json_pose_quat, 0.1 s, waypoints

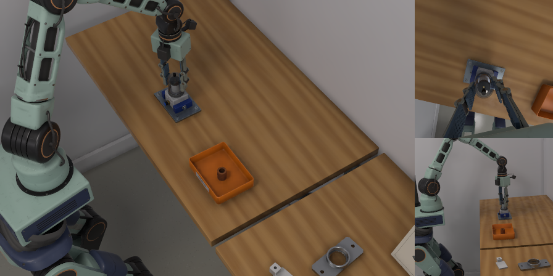R 505 50 99, 0 0 -100, 35 -94 0, 45. Camera -272 -1069 1499, 39 49 -78, 76 -65 -3
{"arm": {"position": [0.505, 0.050, 0.099], "rotation": [0.001, 0.984, 0.180, -0.001], "gripper": 0.045}}

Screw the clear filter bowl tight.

{"arm": {"rotation": [0.000, 0.999, 0.054, -0.001], "gripper": 0.035}}
